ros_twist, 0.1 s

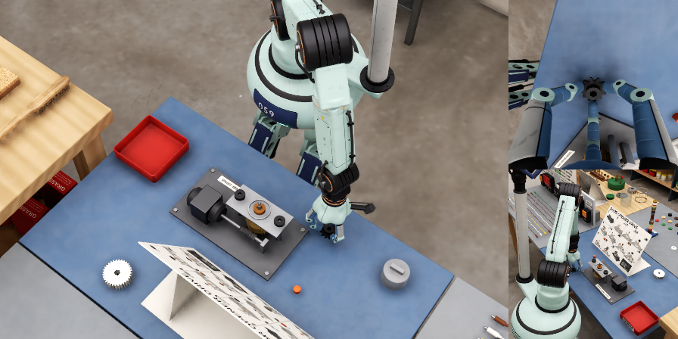R 247 311 20, 1 1 -100, 100 0 1, 34, tips 0 -25 147, 22 12 147, -22 12 146. Base. Camera 1095 720 1711, -43 -33 -84, -60 80 0

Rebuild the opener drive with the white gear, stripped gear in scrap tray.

twist: {linear: {x: 0.000, y: 0.000, z: 0.025}, angular: {x: 0.00, y: 0.00, z: 0.00}}
gripper: {position: 0.034}
thumb: {thumb_x: 0.000, thumb_y: 0.000, thumb_z: 0.000}
index: {index_x: 0.000, index_y: 0.000, index_z: 0.000}
middle: {middle_x: 0.000, middle_y: 0.000, middle_z: 0.000}
cmd_vel: {linear: {x: 0.000, y: 0.000}, angular: {z: 0.00}}
